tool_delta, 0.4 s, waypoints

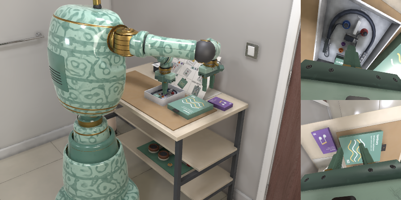R 286 693 1498, 0 100 -1, -75 0 -66, 43. L 77 797 1668, 0 100 0, 78 0 -62, 0. Base. Camera 844, 0 45 89, 100 1 0

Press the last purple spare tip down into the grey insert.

R500500500 L500503506500500500501 B500500500
